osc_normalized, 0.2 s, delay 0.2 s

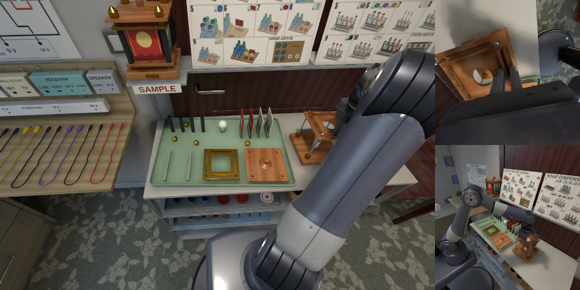R 452 -320 178, -1 0 -100, -100 -4 1, 14. Base. Camera 16 148 691, 62 -3 -78, -6 -100 0

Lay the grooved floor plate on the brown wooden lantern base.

[0.000, 0.000, -0.186, 0.000, 0.000, 0.000, 1.00, 0.000, 0.000, 0.000]
